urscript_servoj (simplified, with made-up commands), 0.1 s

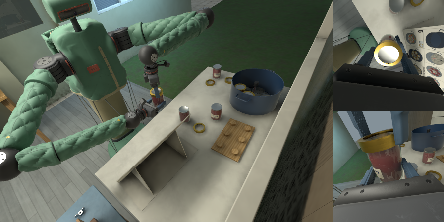R joints 81 40 -103 123 -2 14 -107, 543 125 991, -17 98 -13, 99 17 0, 67. L joints 99 47 -92 132 98 -90 145, 545 121 1064, -1 0 -100, 86 -50 -1, 71. Torso joints 652. Base. Camera 1180 -262 1621, -60 40 -70, 66 74 -14
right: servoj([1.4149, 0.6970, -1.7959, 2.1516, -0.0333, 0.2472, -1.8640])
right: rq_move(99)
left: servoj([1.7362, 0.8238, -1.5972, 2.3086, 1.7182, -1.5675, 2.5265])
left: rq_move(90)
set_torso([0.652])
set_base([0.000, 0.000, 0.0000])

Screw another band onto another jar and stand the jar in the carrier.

right: servoj([1.4278, 0.6940, -1.8045, 2.1499, -0.0361, 0.2542, -1.8603])
right: rq_move(111)
left: servoj([1.7184, 0.8217, -1.5753, 2.3070, 1.7148, -1.5838, 2.0494])
left: rq_move(113)
set_base([0.000, 0.000, -0.0001])
